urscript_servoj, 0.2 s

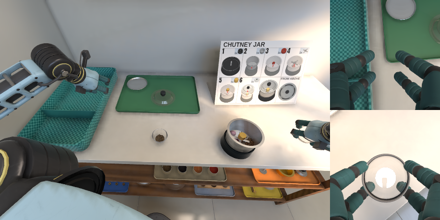R joints 80 48 -87 94 -126 66 -31, 630 -240 94, 57 -6 -82, -11 -99 0, 50, tips 18 -32 131, 19 35 131, -19 26 130, -19 -25 130. L joints 109 124 -98 134 -112 74 -54, 362 503 175, 52 24 -82, 42 -91 0, 29, tips 19 22 131, 19 -23 131, -19 -22 131, -19 22 131. Torso joints 685. Base. Head 32 48. Camera 119 42 544, 56 36 -74, 54 -84 0
servoj([1.4005, 0.8427, -1.5212, 1.6326, -2.2021, 1.1467, -0.5404]) # right
rq_move(140) # right
set_thumb([0.018, -0.032, 0.131]) # right
set_index([0.019, 0.035, 0.131]) # right
set_middle([-0.019, 0.026, 0.130]) # right
set_ring([-0.019, -0.025, 0.130]) # right
servoj([1.9058, 2.1613, -1.7089, 2.3472, -1.9610, 1.2995, -0.9338]) # left
rq_move(189) # left
set_thumb([0.019, 0.022, 0.131]) # left
set_index([0.019, -0.023, 0.131]) # left
set_middle([-0.019, -0.022, 0.131]) # left
set_ring([-0.019, 0.022, 0.131]) # left
set_torso([0.685])
set_base([0.000, 0.000, 0.0000])
set_head([0.5659, 0.8377])

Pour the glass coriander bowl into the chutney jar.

servoj([1.2869, 0.8902, -1.5613, 1.5936, -2.3013, 0.9131, -0.6090]) # right
rq_move(174) # right
set_thumb([0.019, -0.015, 0.127]) # right
set_index([0.020, 0.011, 0.125]) # right
set_middle([-0.018, 0.015, 0.128]) # right
set_ring([-0.018, -0.019, 0.129]) # right
servoj([1.9052, 2.1598, -1.7099, 2.3461, -1.9627, 1.2992, -0.9327]) # left
rq_move(190) # left
set_middle([-0.019, -0.023, 0.131]) # left
set_base([0.000, 0.000, -0.0002])
set_head([0.5634, 0.8362])
